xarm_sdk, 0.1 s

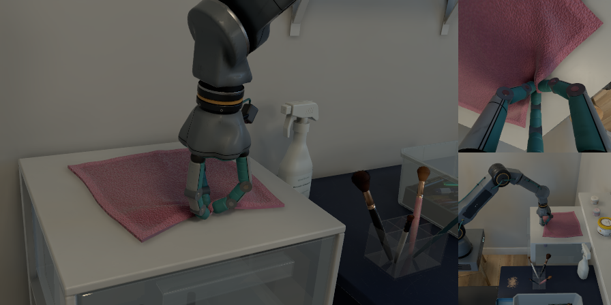R 588 239 896, 9 1 -100, -100 -3 -9, 5, tips 0 -5 147, 12 7 142, -9 8 147. Camera 14 533 1225, 81 -46 -36, -46 -88 7
arm.set_servo_cartesian([587.9, 239.5, 896.0, -174.8, 0.3, -88.2])
arm.set_gripper_position(29)
arm.move_thumb(0.0, -5.0, 146.7)
arm.move_index(12.3, 7.4, 141.6)
arm.move_middle(-8.8, 8.0, 147.1)

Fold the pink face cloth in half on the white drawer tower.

arm.set_servo_cartesian([587.1, 238.7, 892.7, -175.0, 0.2, -88.2])
arm.set_gripper_position(178)
arm.move_thumb(0.0, 25.2, 123.9)
arm.move_index(-11.5, -6.9, 123.3)
arm.move_middle(25.8, -15.4, 113.3)
